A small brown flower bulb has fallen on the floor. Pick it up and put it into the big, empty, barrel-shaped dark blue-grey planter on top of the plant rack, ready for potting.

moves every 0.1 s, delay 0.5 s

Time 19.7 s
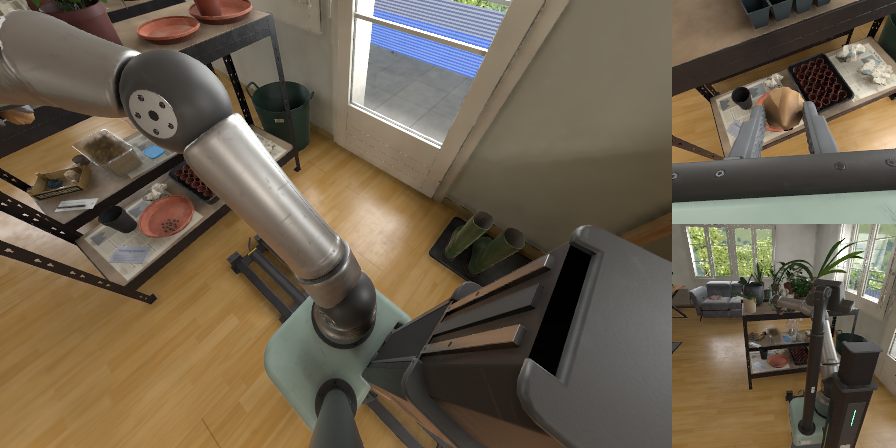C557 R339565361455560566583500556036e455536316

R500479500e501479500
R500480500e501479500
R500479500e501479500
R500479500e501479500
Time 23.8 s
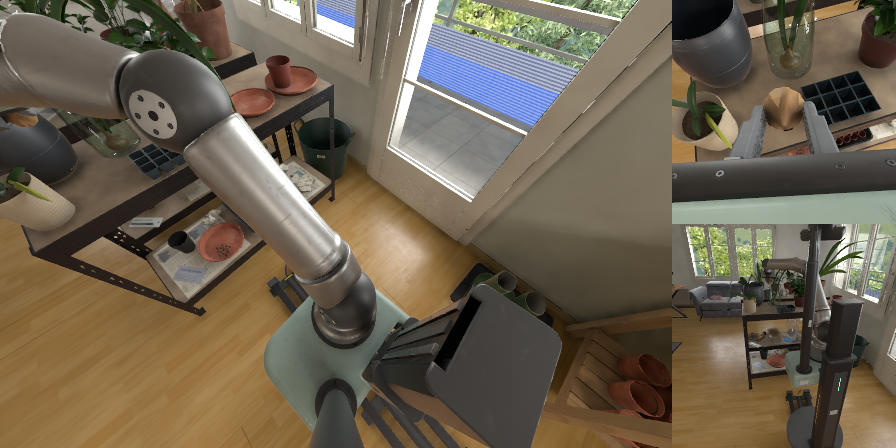C557 R339567361455560566583500556036e458536314

B562487523
B559486523
B556486522
B551486520
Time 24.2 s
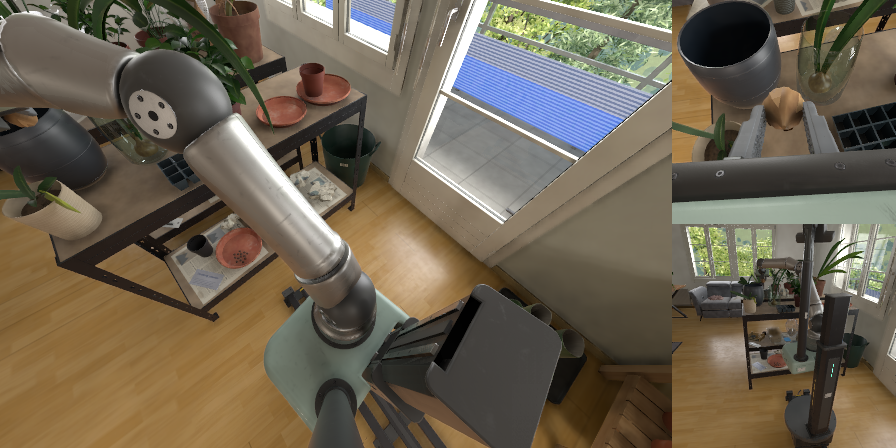C557 R339567361455560566583500556036e458536313

B546487517
B540488515
B535489514
B528491512
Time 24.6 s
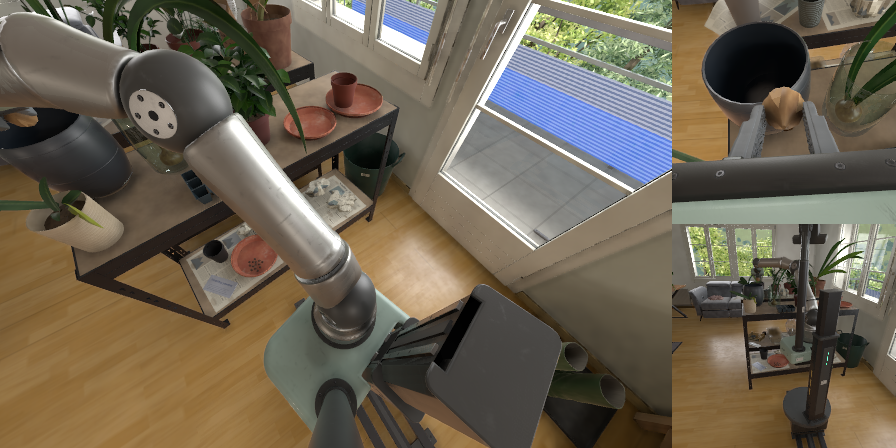C557 R339567361455560566583500556036e457536313

B522492509
B515495506
B509497503
hold
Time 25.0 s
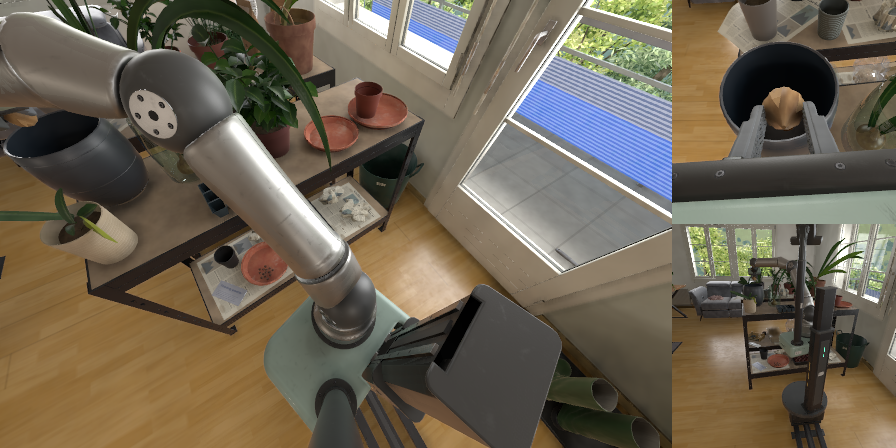C557 R339567361455561566583500556036e457536314

hold
hold
hold
hold
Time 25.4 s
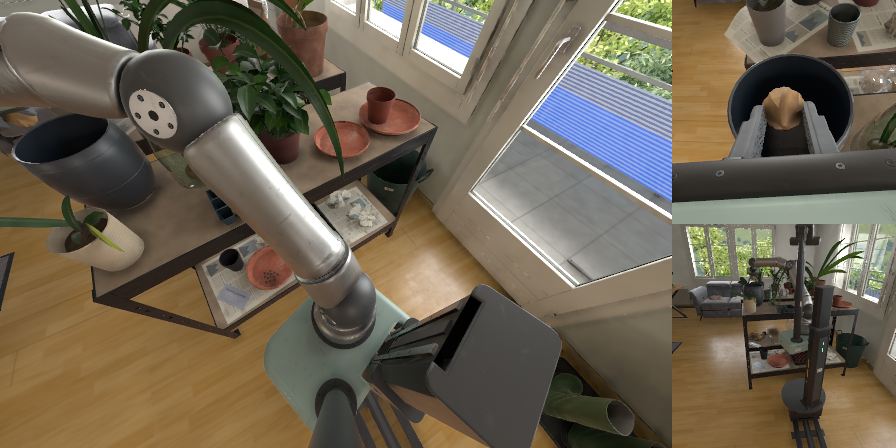C557 R339567361455561566583500556036e456536315

hold
R499503501499499500500
R497508503497498500500
R494514506494496500500
R492519509491494499500
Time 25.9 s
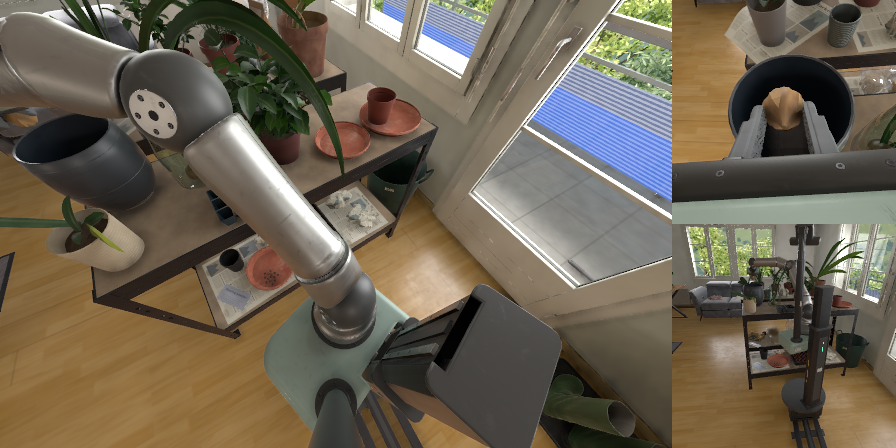C557 R339567361455560566583500556036e455536316

R491524510490493498500
R490527511489493498500
R489528511489493497500
R490529512489493496500
R491530510490493495500
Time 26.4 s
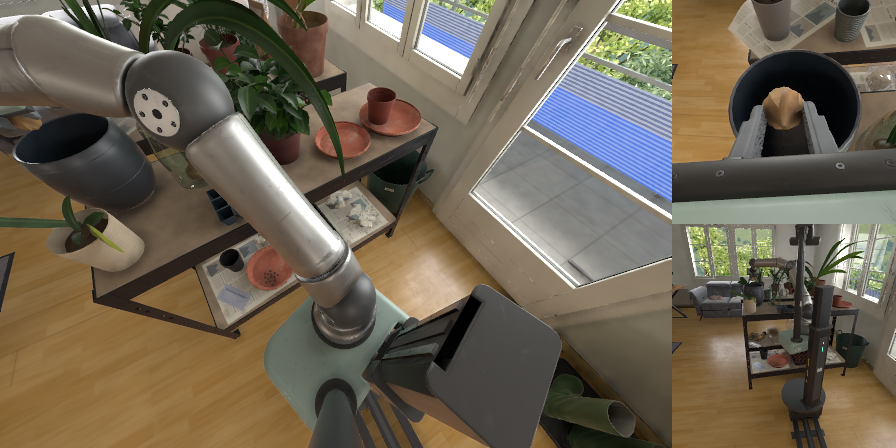C557 R338570363453564561581503559036e455537318

R492531509491493494500
R493533508491494493500
R494534507492496492500
R497535505494497491500
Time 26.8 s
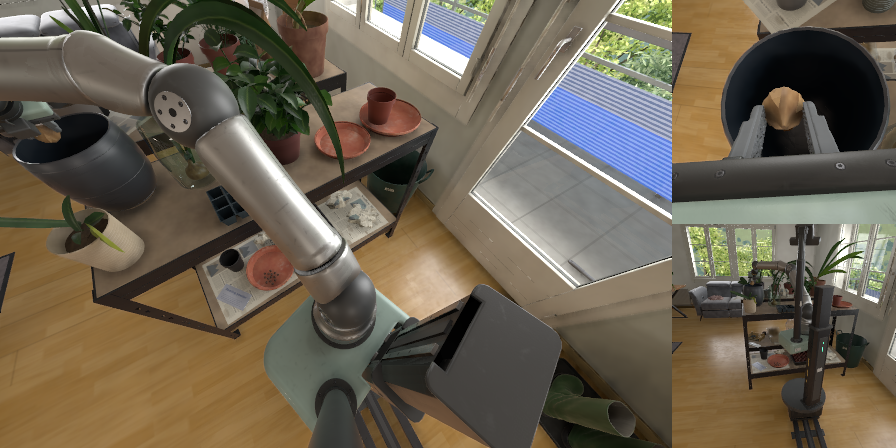C557 R333582367450574545574510566036e452545327

R499536502495497490500
R502534501495498491500
R503532499496499491500
R504527499497499492500
